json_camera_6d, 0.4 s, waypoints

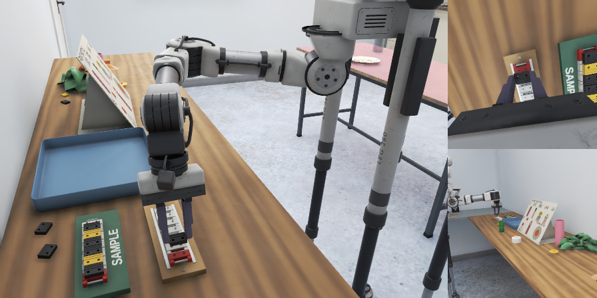R -86 155 674, 7 96 26, -95 15 -29, 31. Base. Camera 501, 0 -90 -44
{"arm": {"position": [-0.086, 0.155, 0.674], "rotation": [0.314, 0.224, -0.923, -0.947, 0.145, -0.287], "gripper": 0.031}, "base": [0.000, 0.000, 0.000]}

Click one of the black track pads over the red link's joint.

{"arm": {"position": [-0.085, 0.162, 0.674], "rotation": [0.318, 0.224, -0.921, -0.946, 0.143, -0.292], "gripper": 0.000}, "base": [0.000, 0.000, 0.000]}
